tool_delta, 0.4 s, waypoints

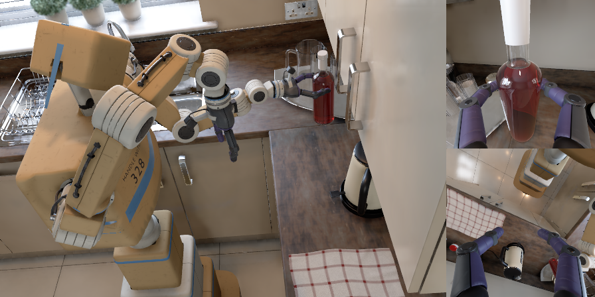R -99 784 775, 0 100 0, -39 0 92, 60, tips 0 -38 146, 0 38 147. L 209 985 1233, 96 16 22, 22 0 -98, 66, tips 0 40 146, 0 -43 147. Camera 1221, -10 71 70, 99 14 0

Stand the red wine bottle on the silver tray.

R501500500500500500501t500500500i500500500 L509496515503501500486t500475494i500537490
